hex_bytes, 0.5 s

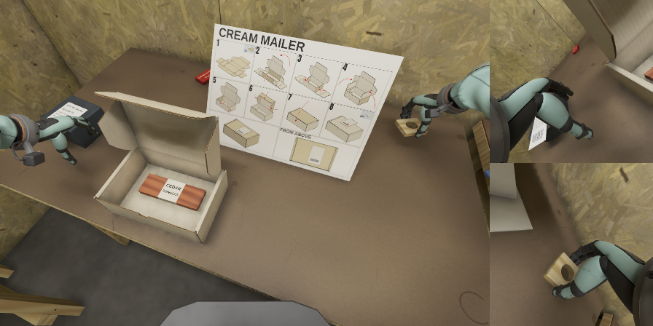R 448 454 437, 10 99 -9, -7 10 99, 51, tips 13 5 105, 18 69 105, 3 69 105. L -387 429 346, 3 100 9, -26 10 -96, 70, tips 13 2 105, 18 -80 106, 3 -80 106. Base. Head 0 45. Camera 1309, 0 82 57, 100 0 0

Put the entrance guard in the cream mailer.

CC332D5AD96D6ED89B8B88008008008008008008008008007FA800804800800800221800800800800800800800800800800800800800800
